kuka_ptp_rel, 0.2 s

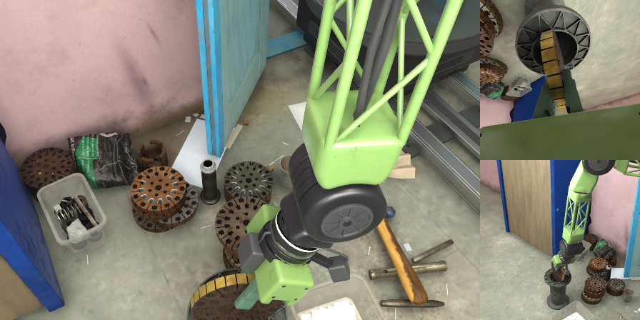R joints -7 76 98 62 -23 -1, 907 19 256, 32 -31 -90, 81 59 8, 14. Torso joints 427. Camera 1135 138 880, -56 -29 -78, -47 88 0

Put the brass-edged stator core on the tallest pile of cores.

PTP_REL {A1 0.04, A2 -1.04, A3 1.03, A4 -0.36, A5 -0.08, A6 0.65}
GRIP(0.4)
